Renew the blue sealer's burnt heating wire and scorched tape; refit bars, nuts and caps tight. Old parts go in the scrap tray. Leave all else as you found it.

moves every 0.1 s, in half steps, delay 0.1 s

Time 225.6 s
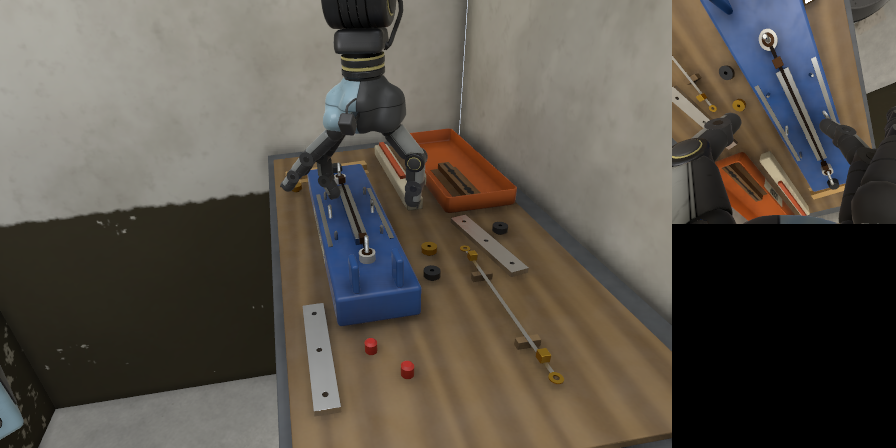C531 R504582411501600500402501520099t500433676i530625657m500556678r470624657e474443326

R473506504500438502500t500509500m500489497
R481514503500458502500t500509499m500488491
R491518503500478500500t500509500m500489487
Rt500509500m500490486
Rt500509499m500491491
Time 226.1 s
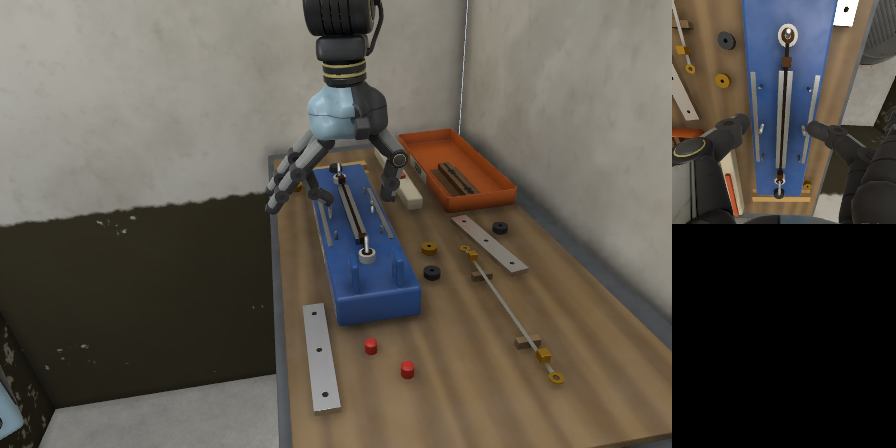C531 R499583412500600500401500485068t500445676i530625657m500536665r470624657e477445324

Rt500510494m500490496
Rt500511489m500490499
Rt500511485m500490499
Rt500510487m500490499
Rt500509492m500495500
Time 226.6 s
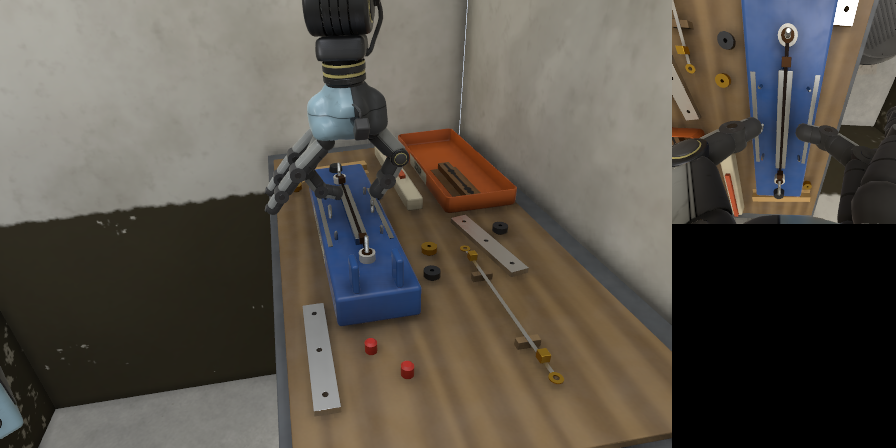C531 R499583411500600500401500485035t500463661i530625657m500522660r470624657e477445324

Rt500507497m500495500
Rt500506500m500496500
Rt500505501
Rt500506500
Rt500508500
